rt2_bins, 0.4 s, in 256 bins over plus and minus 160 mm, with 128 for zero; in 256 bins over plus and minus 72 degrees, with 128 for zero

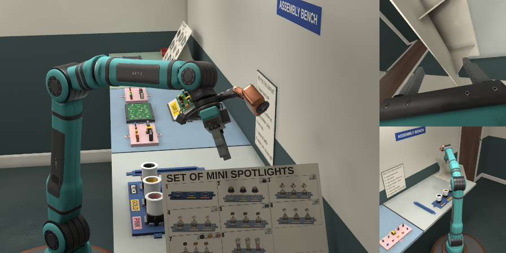R 503 -594 294, 19 -53 -83, 34 83 -45, 85. Base. Camera 118 -1952 858, 20 92 -33, 98 -21 -1

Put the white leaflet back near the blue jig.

0 154 100 131 124 127 150 57 128 128 128
